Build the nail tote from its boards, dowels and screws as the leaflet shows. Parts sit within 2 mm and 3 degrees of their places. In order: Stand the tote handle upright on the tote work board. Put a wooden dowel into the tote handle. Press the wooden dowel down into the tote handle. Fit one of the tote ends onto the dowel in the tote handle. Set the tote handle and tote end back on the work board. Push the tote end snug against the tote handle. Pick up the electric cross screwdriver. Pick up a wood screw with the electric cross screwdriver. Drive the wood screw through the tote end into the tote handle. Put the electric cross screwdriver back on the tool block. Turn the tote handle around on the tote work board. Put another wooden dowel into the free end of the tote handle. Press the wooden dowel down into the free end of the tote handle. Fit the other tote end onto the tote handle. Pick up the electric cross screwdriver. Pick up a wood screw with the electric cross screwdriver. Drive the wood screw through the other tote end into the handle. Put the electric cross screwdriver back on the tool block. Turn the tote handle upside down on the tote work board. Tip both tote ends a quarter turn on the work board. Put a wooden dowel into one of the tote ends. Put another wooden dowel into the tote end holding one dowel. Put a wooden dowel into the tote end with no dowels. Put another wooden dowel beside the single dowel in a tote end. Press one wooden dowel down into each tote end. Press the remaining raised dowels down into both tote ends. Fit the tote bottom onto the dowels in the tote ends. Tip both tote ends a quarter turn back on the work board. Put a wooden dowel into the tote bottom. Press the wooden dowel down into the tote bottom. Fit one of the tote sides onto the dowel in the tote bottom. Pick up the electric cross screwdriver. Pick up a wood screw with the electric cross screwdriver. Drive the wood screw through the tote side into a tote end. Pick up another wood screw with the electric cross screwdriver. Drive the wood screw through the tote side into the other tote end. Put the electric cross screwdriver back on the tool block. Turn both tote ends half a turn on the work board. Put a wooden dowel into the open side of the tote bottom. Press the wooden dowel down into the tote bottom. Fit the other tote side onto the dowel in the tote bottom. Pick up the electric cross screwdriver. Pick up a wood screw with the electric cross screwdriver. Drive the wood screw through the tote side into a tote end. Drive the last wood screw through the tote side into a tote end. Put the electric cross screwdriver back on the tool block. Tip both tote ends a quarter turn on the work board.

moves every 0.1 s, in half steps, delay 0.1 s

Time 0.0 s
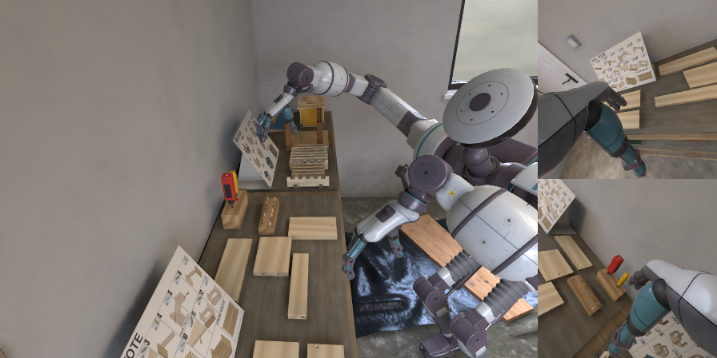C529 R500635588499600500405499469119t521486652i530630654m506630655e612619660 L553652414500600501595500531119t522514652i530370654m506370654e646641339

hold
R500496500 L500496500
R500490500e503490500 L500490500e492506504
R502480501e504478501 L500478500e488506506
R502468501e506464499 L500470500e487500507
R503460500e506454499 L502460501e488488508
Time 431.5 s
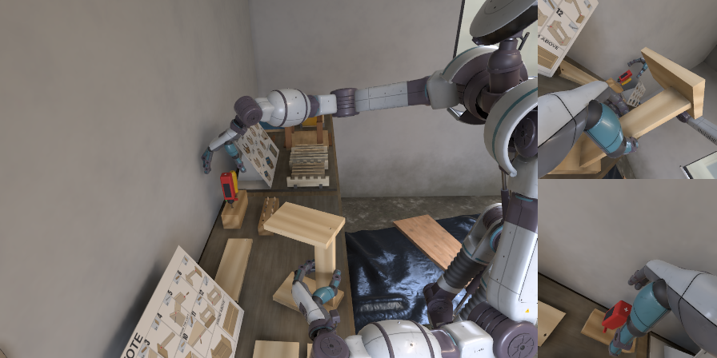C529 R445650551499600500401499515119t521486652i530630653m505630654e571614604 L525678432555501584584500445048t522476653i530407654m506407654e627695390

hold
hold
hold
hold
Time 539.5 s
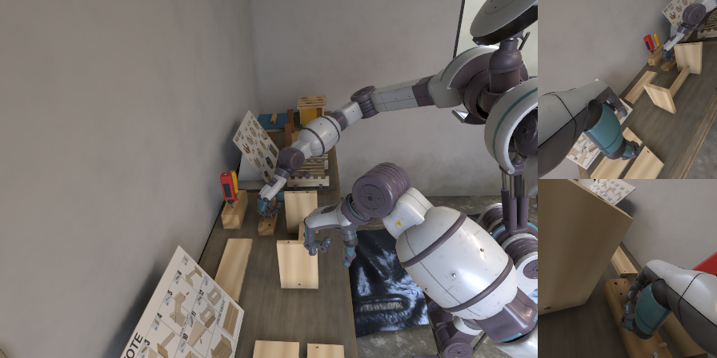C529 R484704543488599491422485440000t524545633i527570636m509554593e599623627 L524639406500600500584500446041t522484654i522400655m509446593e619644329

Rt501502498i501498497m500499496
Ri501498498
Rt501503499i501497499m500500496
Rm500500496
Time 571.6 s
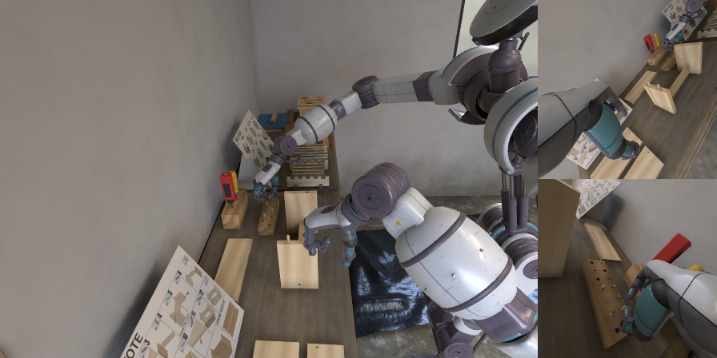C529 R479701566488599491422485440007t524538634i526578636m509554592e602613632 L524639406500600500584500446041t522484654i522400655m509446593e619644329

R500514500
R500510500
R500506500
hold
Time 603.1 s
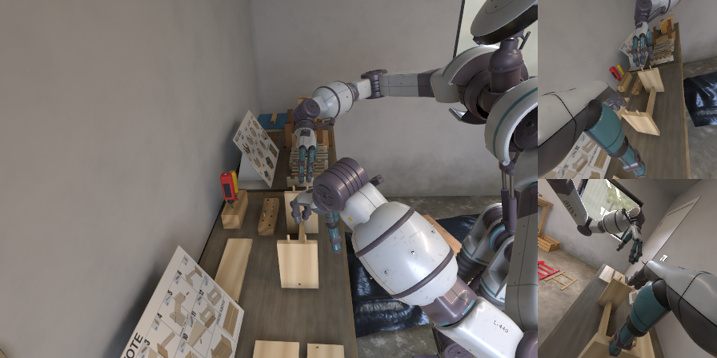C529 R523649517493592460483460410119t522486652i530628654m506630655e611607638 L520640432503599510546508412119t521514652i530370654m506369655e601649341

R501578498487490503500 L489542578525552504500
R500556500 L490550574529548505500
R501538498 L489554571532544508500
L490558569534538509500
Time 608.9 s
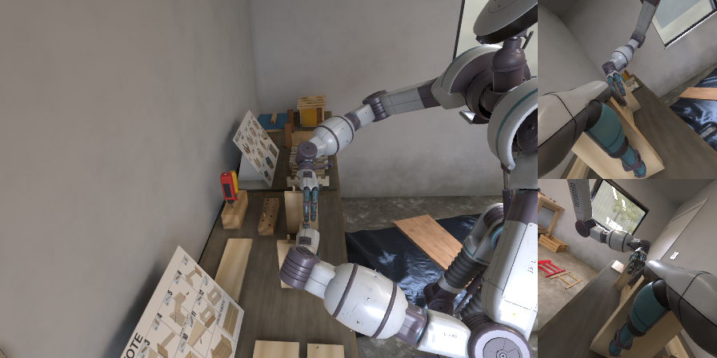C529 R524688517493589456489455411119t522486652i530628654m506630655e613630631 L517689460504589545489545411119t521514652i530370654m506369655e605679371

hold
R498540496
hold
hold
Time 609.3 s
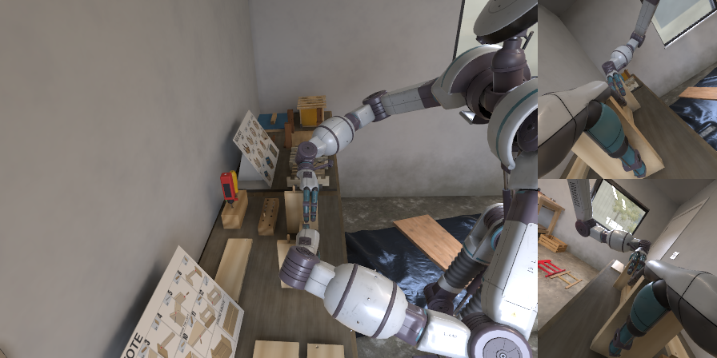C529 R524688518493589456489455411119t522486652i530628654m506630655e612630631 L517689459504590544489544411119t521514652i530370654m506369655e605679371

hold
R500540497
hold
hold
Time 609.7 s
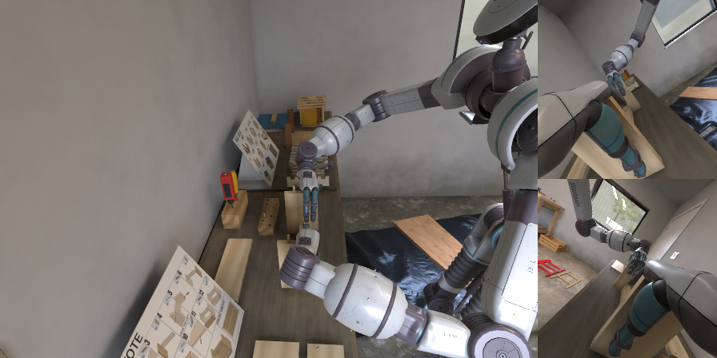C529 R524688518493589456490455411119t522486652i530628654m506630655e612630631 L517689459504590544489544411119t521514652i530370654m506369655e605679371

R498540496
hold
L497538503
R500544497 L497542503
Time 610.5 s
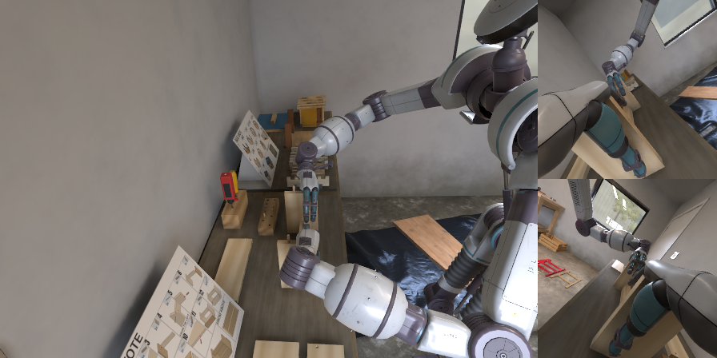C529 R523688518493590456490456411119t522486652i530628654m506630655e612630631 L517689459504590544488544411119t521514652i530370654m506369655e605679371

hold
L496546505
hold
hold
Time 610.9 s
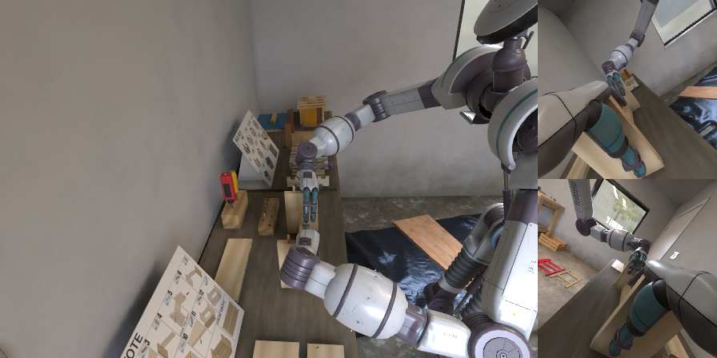C529 R523688518492590456490456411119t522486652i530628654m506630655e612631631 L517689459504590544488544411119t521514652i530370654m506369655e605679371

hold
hold
hold
hold
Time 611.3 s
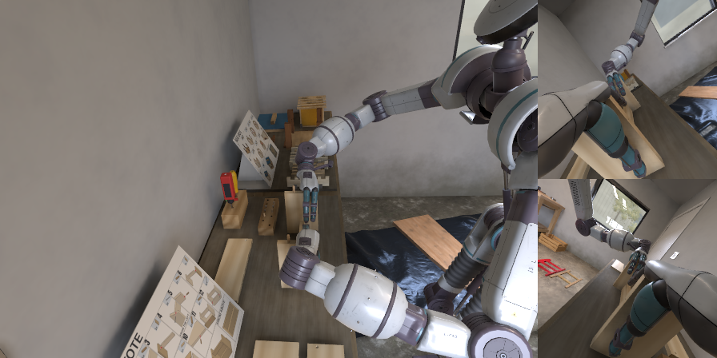C529 R523688518492590456490456411119t522486652i530628654m506630655e612631631 L517689459503590544488544411119t521514652i530370654m506369655e605679371

hold
R500542497 L498540506
R500534497 L498532506
R498520496 L496520505
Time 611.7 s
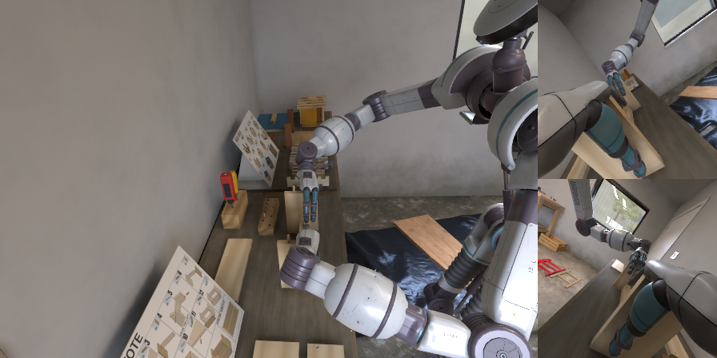C529 R524688518493590456490456411119t522486652i530628654m506630655e613631631 L517689459504590544488544411119t521514652i530370654m506369655e605679371

R498504496 L496504505
R498486496 L495486506
R498470496 L495470506
R493462497e496484499 L489464507
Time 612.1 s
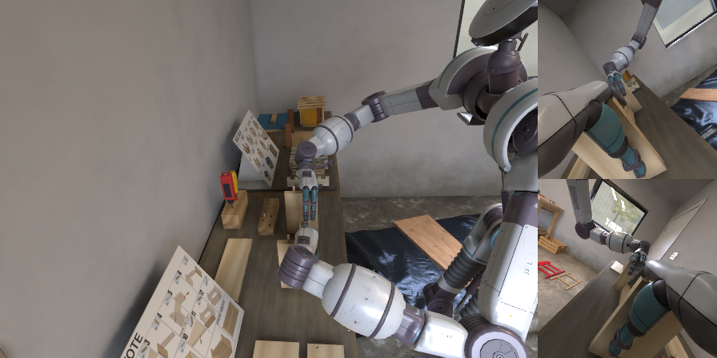C529 R523686517494589455489454412119t522486652i530628654m506630655e613631632 L516687460505589546489546412119t521514652i530370654m506369655e605680370

R487474500e488486496 L483476505
R470490502e479498488 L469494506
R458506505e474510482 L458506505
R449512505e470512476 L449512505
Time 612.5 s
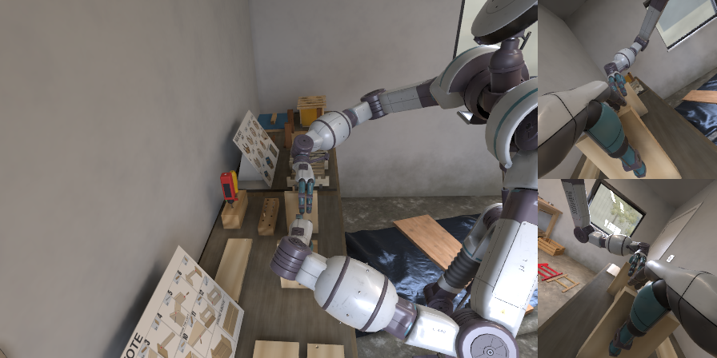C529 R519679517494588454489453412119t522486652i530628654m506630655e611628632 L512680462505588547489547412119t521514652i530370654m506369655e600677372

R452512505e472510477 L452512505
R466512504e478510482 L468514505
R483516502e486510489 L483516502
R494514501500500500500e497506495
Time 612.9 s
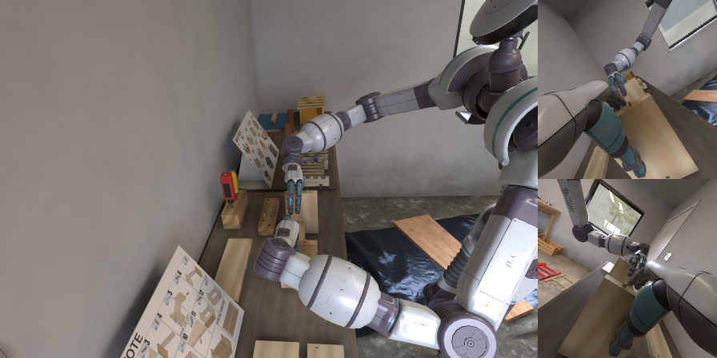C529 R510680518494588453489453412119t522486652i530628654m506630655e605630628 L503681463506588547489547413119t521514652i530370654m506369655e593675376

hold
hold
hold
hold
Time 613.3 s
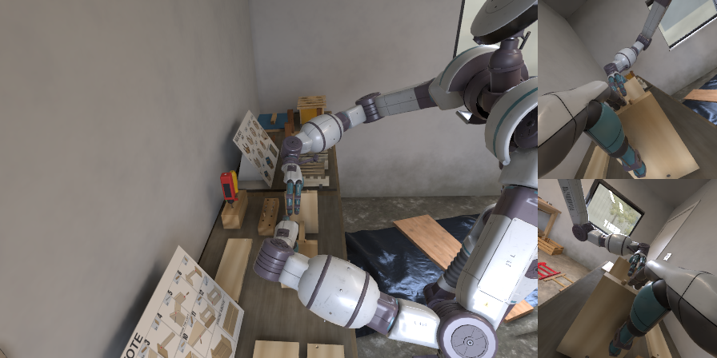C529 R510680518494588453490453412119t522486652i530628654m506630655e605630627 L503682463505588547489547412119t521514652i530370654m506369655e592675377

hold
hold
R503510500 L501512498
R503512500 L501514498
hold
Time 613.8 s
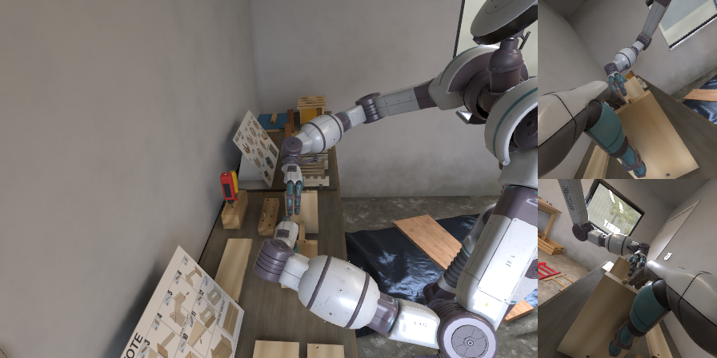C529 R510681518494588453490453412119t522486652i530628654m506630655e605630627 L503682462505588547489547412119t521514652i530370654m506369655e592675377

hold
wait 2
R500506500
R500510500 L500510500
R500516500 L500516500
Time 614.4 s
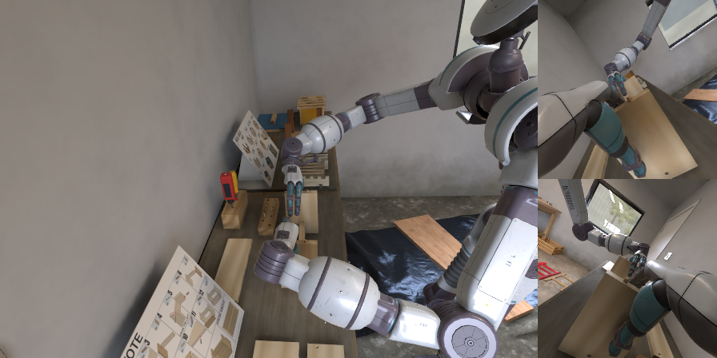C529 R510682518494588453490453412119t522486652i530628654m506630655e605630627 L503683462505588547489547412119t521514652i530370654m506369655e593676377

R500518500 L502518501
R500518500 L502518501
R500520500 L500518500
hold
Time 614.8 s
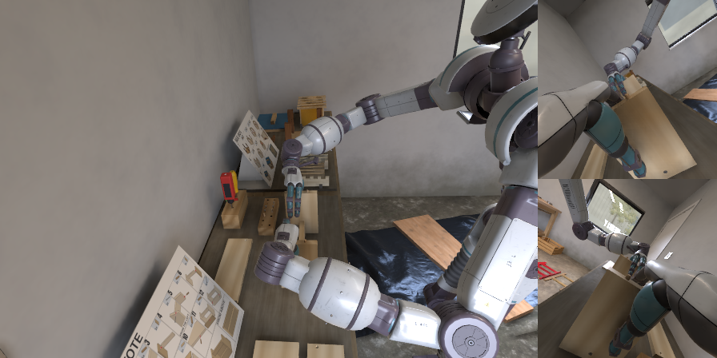C529 R510683518494588453490453412119t522486652i530628654m506630655e605631626 L503684462505588547489547412119t521514652i530370654m506369655e593676377

L500512500
hold
hold
hold
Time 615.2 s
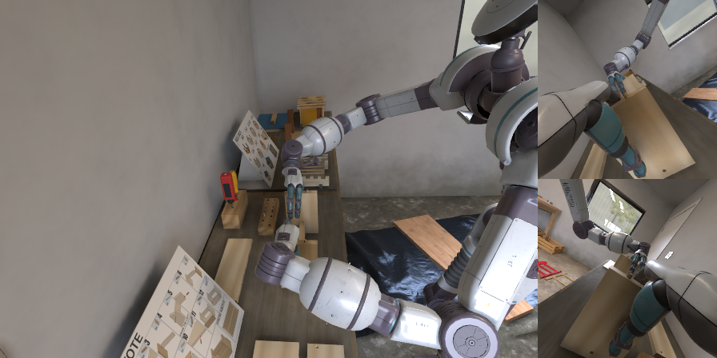C529 R510684518494589454490454412119t522486652i530628654m506630655e605632626 L503685462505589546489546412119t521514652i530370654m506369655e593676377

R499514502 L499514502
R499520502 L499520502
R499526502 L499526502
R500530500 L497528500
R500532500 L497532500
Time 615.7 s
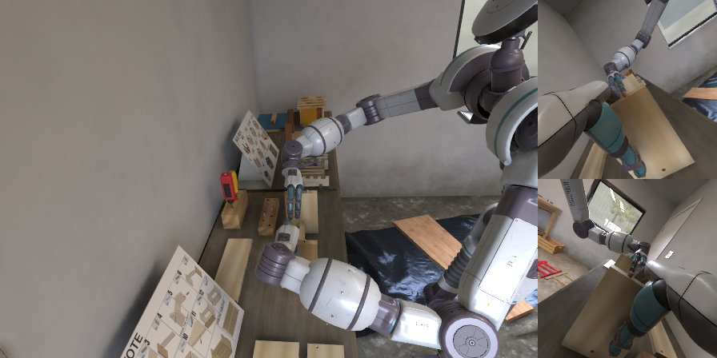C529 R510685518494589454490454412119t522486652i530628654m506630655e604632626 L503686462505589546489546412119t521514652i530370654m506369655e593676377

R499536502 L497534500
R497538503 L499538502
R496538505 L496540502
R497534507 L496540502
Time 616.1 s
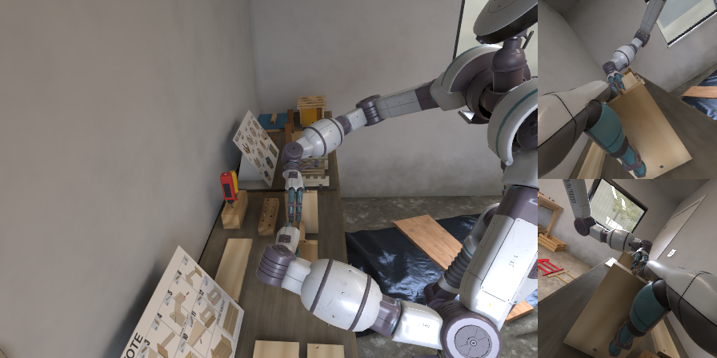C529 R510688517494590456490456411119t522486652i530628654m506630655e604633625 L503687462504589545489545411119t521514652i530370654m506369655e593676377

R499538507 L496540502
R499540507 L496542502
R498542506 L495542503
R501542506 L495542503
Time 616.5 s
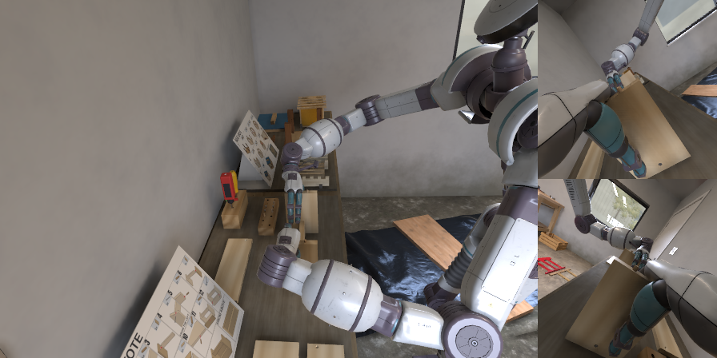C529 R510689518495591458490458410119t522486652i530628654m506630655e603632624 L503689462503590544489544411119t521514652i530370654m506369655e594676377

R502542504 L495544503
R503536505
R503540505
R503544505 L496544502
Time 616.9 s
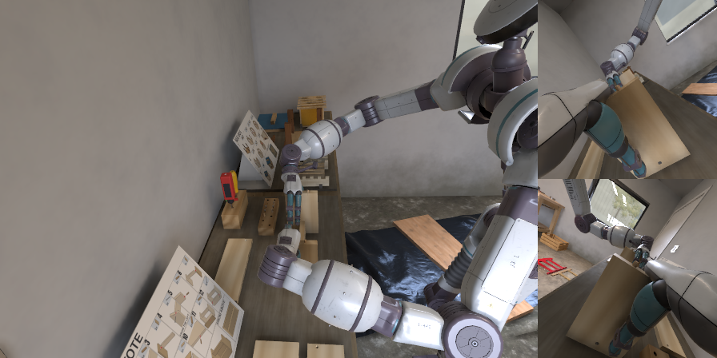C529 R510690518497591459489459410119t522486652i530628654m506630655e602633624 L503689462503590544488544411119t521514652i530370654m506369655e594676377

R503546505
L494538498
L495536496
L495538496
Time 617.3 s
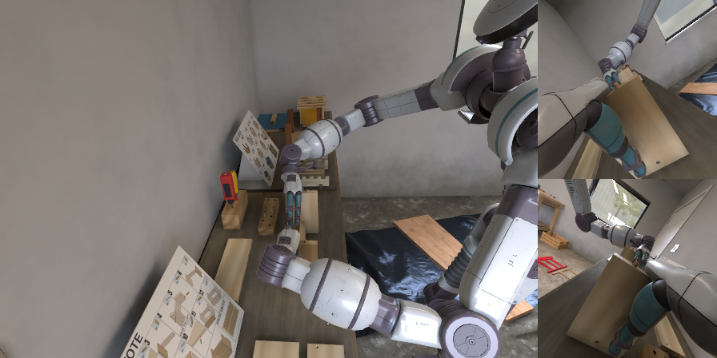C529 R509691518496591460489460409119t522486652i530628654m506630655e602633624 L503691463504591541489541410119t521514652i530370654m506369655e593676377

hold
hold
R503540503 L496532499
R502532501 L494524501
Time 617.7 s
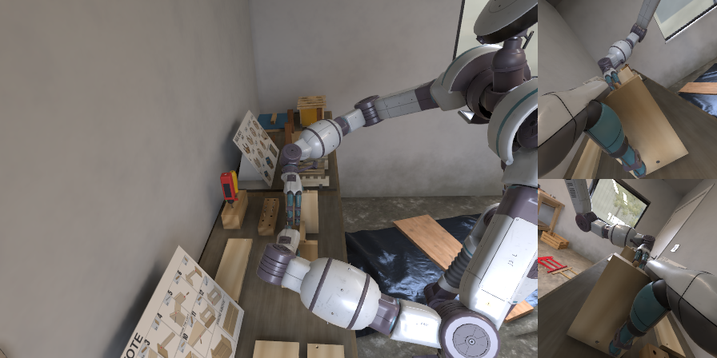C529 R509691518496591460489460409119t522486652i530628654m506630655e602633624 L503691463504591540489541409119t521514652i530370654m506369655e593676377

R500518497 L495512503
R498504496 L493498505
R497486497 L496482502
R498470499 L497466497
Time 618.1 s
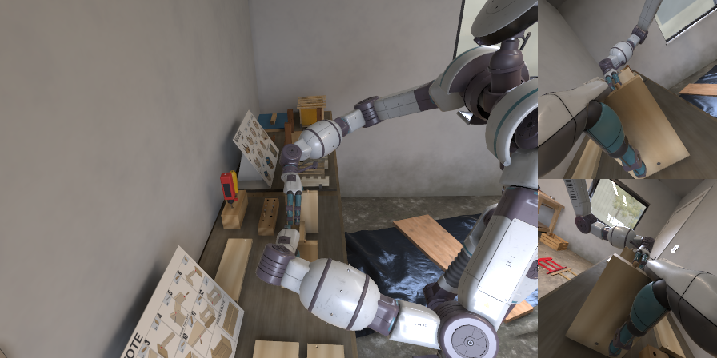C529 R509690517496591458489458410119t522486652i530628654m506630655e602634624 L503691463505591542489542410119t521514652i530370654m506369655e593677378

R503454503e511488509 L501452496
R509450502e507480511 L507452495
R507448503e504476511 L508452496
R506444502e503476513 L505450497
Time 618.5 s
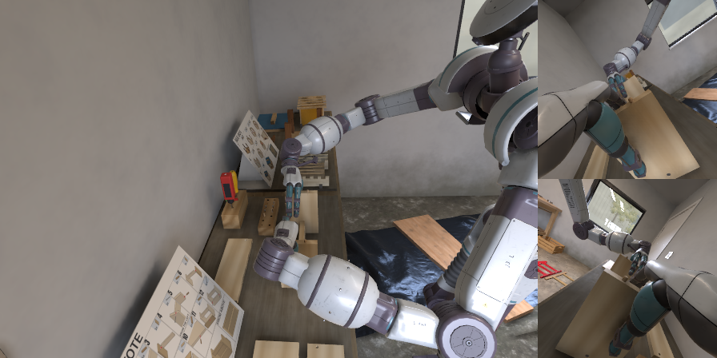C529 R509681517494589454490454412119t522486652i530628654m506630655e604631626 L503681463505589546489546412119t521514652i530370654m506369655e592675377

R504454501 L504458498
R506472499 L507474498
R503488500 L506488499
hold
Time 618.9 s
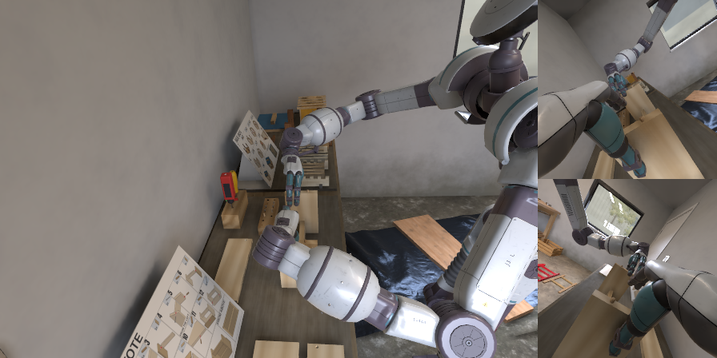C529 R510670518494588453490453412119t522486652i530628654m506630655e605627629 L504671462505588547489547412119t521514652i530370654m506369655e590673375

hold
R502508501
hold
L500506500
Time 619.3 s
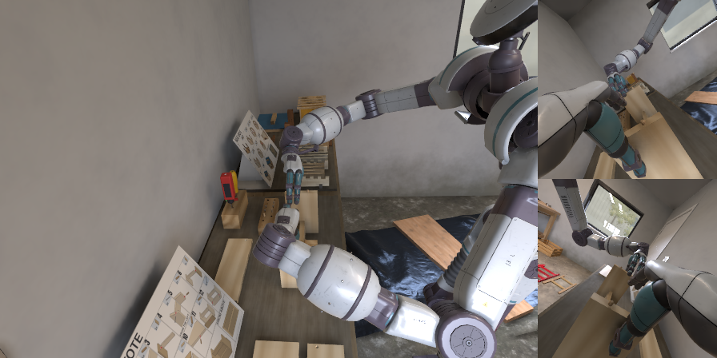C529 R510669518494588453490453412119t522486652i530628654m506630655e605626629 L504670462505588547489547412119t521514652i530370654m506369655e590673375

R501510498
R503518500
R503528500500498497500
R504540501
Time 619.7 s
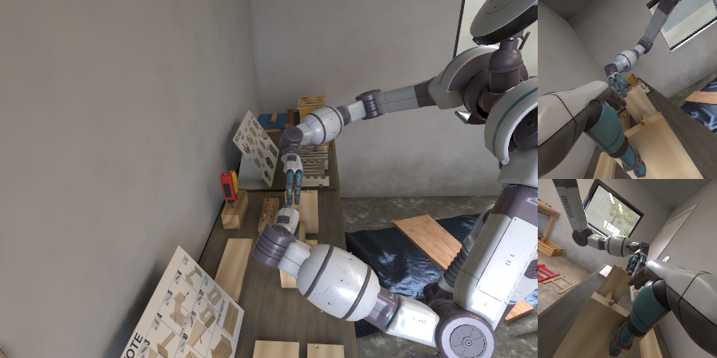C529 R510670518494588453490453412119t522486652i530628654m506630655e605627629 L504670462505588547489547412119t521514652i530370654m506369655e590673375

R506548502
R506554502e507516495
R506552502
R504542501
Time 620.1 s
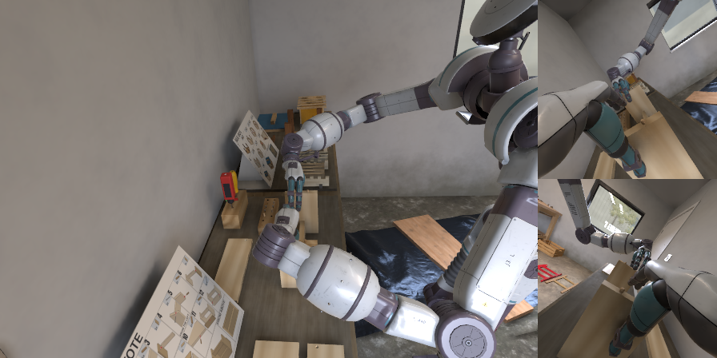C529 R511678518495588453490453412119t522486652i530628654m506630655e606630628 L504670462506588547489547412119t521514652i530370654m506369655e590673375

R503534500
R501524498
R500516500
hold
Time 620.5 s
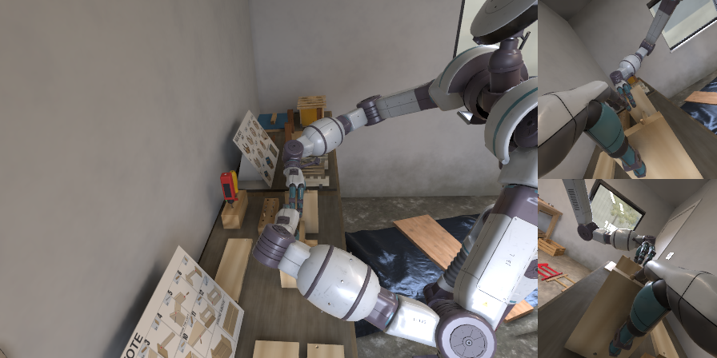C529 R512685518495588453490453413119t522486652i530628654m506630655e606633627 L504670462506588547489547412119t521514652i530370654m506369655e590673375

hold
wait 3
R500502500
R500500500
hold
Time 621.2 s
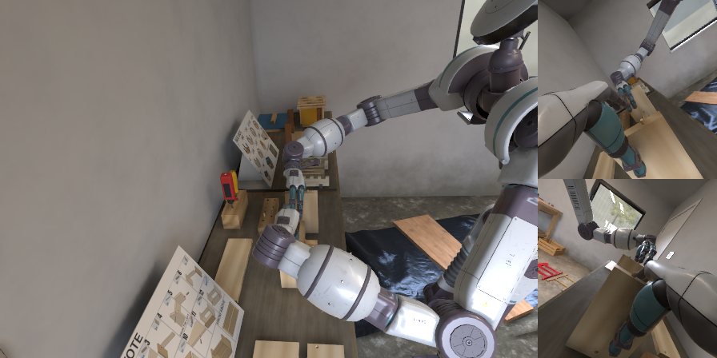C529 R512686518495588453490453412119t522486652i530628654m506630655e606633626 L504670462506588547489547412119t521514652i530370654m506369655e590673375

R500500500
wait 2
R500504500
R500510500 L500502500
R500514500
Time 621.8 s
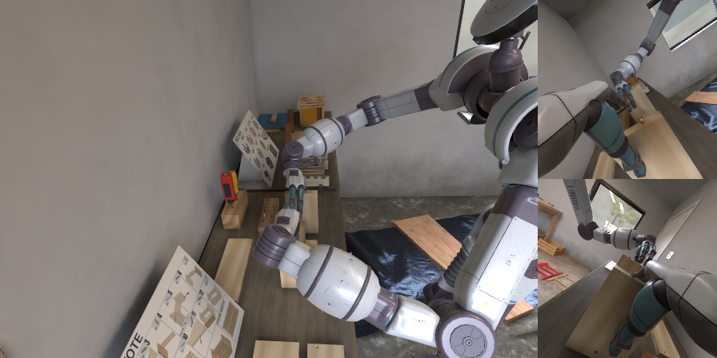C529 R512685518495588453490453412119t522486652i530628654m506630655e606633626 L504670462506588547489547412119t521514652i530370654m506369655e590673375

R500516500
R502516501
R503518500
hold
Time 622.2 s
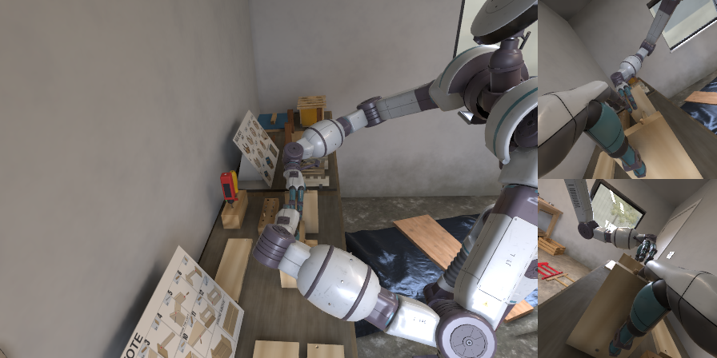C529 R512687518495588453490453412119t522486652i530628654m506630655e606634626 L504670462506588547489547412119t521514652i530370654m506369655e590673375

hold
hold
hold
hold
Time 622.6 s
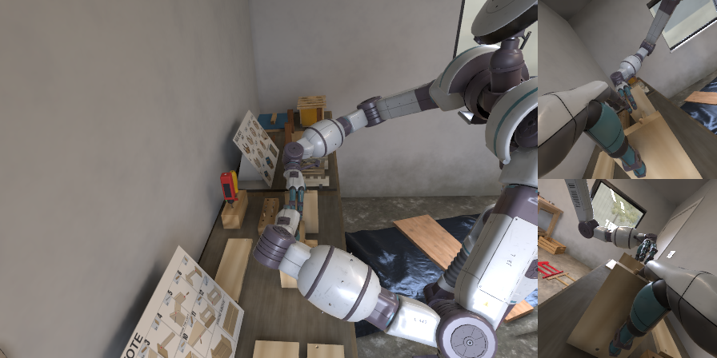C529 R512687518495589454490454412119t522486652i530628654m506630655e606634626 L504671462506588547490547412119t521514652i530370654m506369655e590673375

hold
hold
R501520498
R503526500
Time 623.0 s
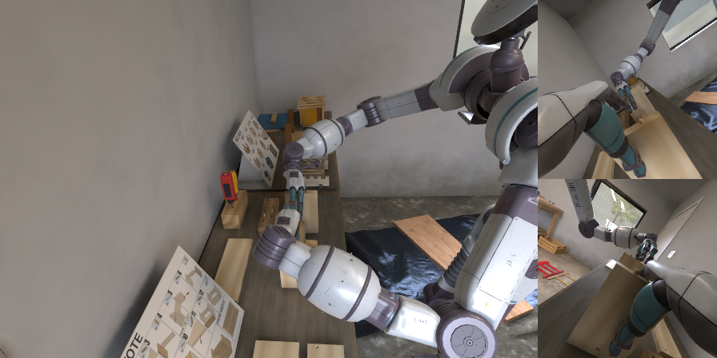C529 R512687518495589454490454412119t522486652i530628654m506630655e606634626 L504671462506588547489547412119t521514652i530370654m506369655e590673375

R503532500
R502536501
R503542500
R502544501
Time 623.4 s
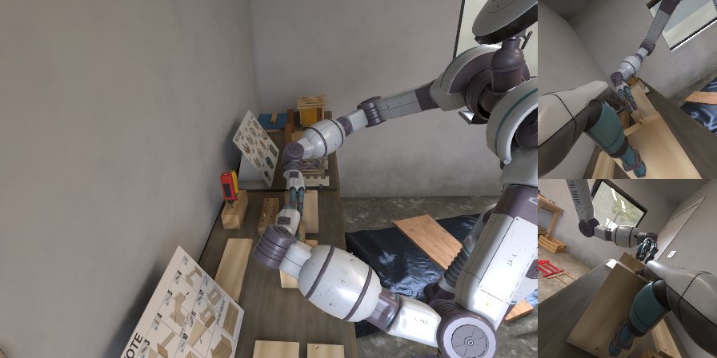C529 R512687518494589455490455411119t522486652i530628654m506630655e606634626 L504671462506588547489547412119t521514652i530370654m506369655e590673375

R500538503
R502542504
R503544505
hold
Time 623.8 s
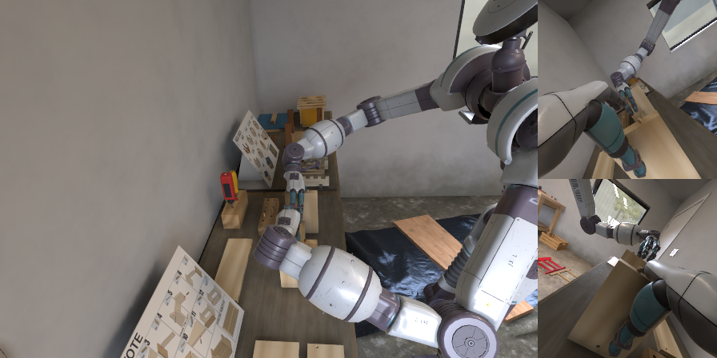C529 R511689518494590458491457410119t522486652i530628654m506630655e605634625 L505671462506588547489547412119t521514652i530370654m506369655e590673375

R503542503
R503544503
R503546503
hold
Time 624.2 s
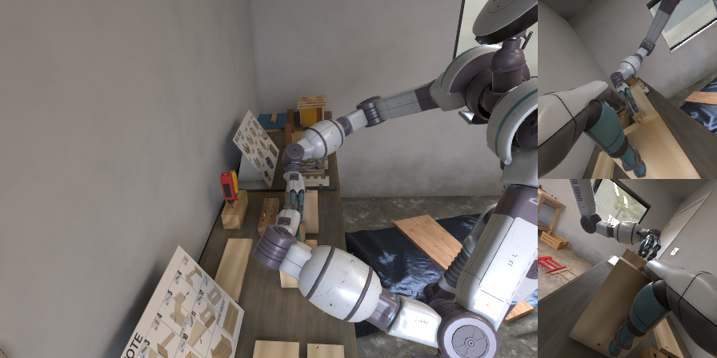C529 R511690518494591458491458410119t522486652i530628654m506630655e605634625 L505671462506588547489547412119t521514652i530370654m506369655e590673375

hold
R503542503 L495498503
R504534501 L493490502
R504526501 L494480501
R503512500 L496464499
